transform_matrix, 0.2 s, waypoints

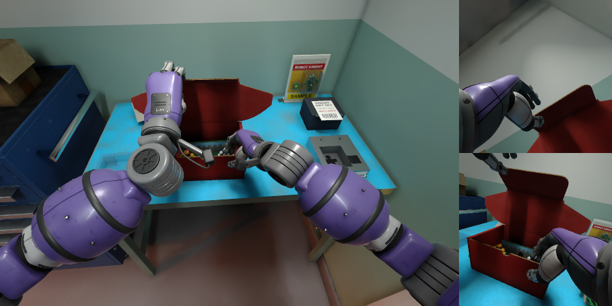R 550 -71 106, 28 41 -87, 96 -7 27, 24, tips 15 27 124, 24 66 125, 6 66 125, -10 40 62. L 598 38 297, 91 -9 -41, -41 2 -91, 24, tips 15 -28 124, 24 -68 125, 6 -67 125, -10 -40 64. Base. Head -8 47. Camera 148 -11 556, 68 -9 -73, -14 -99 0
right matrix: -0.051 0.960 0.276 0.550 0.911 -0.068 0.407 -0.071 0.409 0.273 -0.871 0.106; gripper: 0.024; thumb: 0.015 0.027 0.124; index: 0.024 0.066 0.125; middle: 0.006 0.066 0.125; ring: -0.010 0.040 0.062
left matrix: -0.087 -0.408 0.909 0.598 -0.996 0.022 -0.086 0.038 0.015 -0.913 -0.408 0.297; gripper: 0.024; thumb: 0.015 -0.028 0.124; index: 0.024 -0.068 0.125; middle: 0.006 -0.067 0.125; ring: -0.010 -0.040 0.064
base: 0.000 0.000 0.000
head: -0.140 0.819

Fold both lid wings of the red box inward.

right matrix: -0.044 0.959 0.280 0.544 0.912 -0.076 0.404 -0.081 0.409 0.273 -0.871 0.127; ring: -0.010 0.040 0.065
left matrix: -0.099 -0.509 0.855 0.590 -0.991 -0.026 -0.130 0.062 0.088 -0.860 -0.502 0.302; index: 0.024 -0.066 0.125; middle: 0.006 -0.066 0.125; ring: -0.010 -0.040 0.065
